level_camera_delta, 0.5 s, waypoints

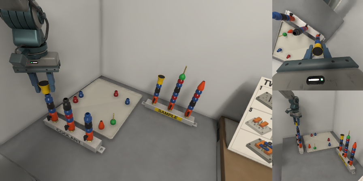R -260 322 388, 1 100 0, -96 1 -26, 32. Base. Camera 1335, 8 60 80, 99 -14 0

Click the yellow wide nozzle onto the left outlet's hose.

R500521501501500501490 B500500500
